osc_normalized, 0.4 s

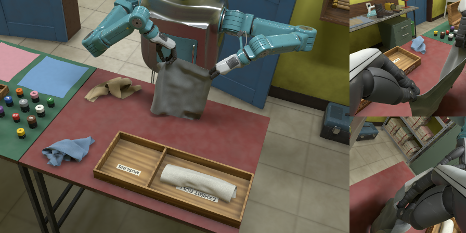R 383 17 1043, 1 0 -100, -20 98 0, 0, tips 16 42 123, 21 56 124, 4 57 124. L 393 219 1039, -27 -51 -82, -88 47 0, 0, tips 13 -45 125, 22 -47 125, 4 -50 126. Base. Camera 1644 384 2025, -69 -17 -70, -29 95 6

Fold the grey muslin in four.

[0.085, 0.073, -0.084, 0.000, 0.000, -0.014, 1.00, 0.000, 0.000, 0.000, 0.000, 0.000, 0.000, 0.000, 0.000, 0.000, 0.090, 0.074, -0.085, -0.002, 0.039, 0.039, 0.99, 0.000, 0.000, 0.000, 0.000, 0.000, 0.000, 0.000, 0.000, 0.000, 0.000, 0.000, 0.000]
